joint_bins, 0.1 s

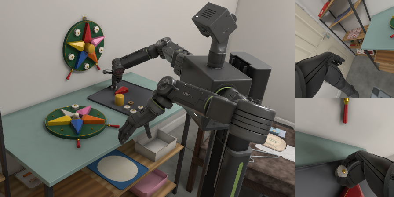R joints 95 98 -125 79 53 -61 102, 277 -731 22, 0 0 -100, -18 -98 0, 30, tips 12 17 104, 20 60 105, 5 59 105, -8 34 49, -18 34 44. L joints 134 60 -119 142 74 -73 83, 408 178 259, 0 0 -100, -100 0 0, 81, tips 13 10 103, 18 -89 104, 3 -90 105, -11 -90 102, -24 -88 86. Torso joints 701. Base. Camera 684 1003 831, -31 -84 -44, -95 30 10

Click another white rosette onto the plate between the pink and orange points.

130 131 133 130 129 123 124 47 128 128 128 128 128 128 128 128 128 128 128 128 128 128 128 128 128 128 128 128 128 128 255 128 128 128 128 128 128 128 128 128 128 128 128 128 128 128 128 128 128 128
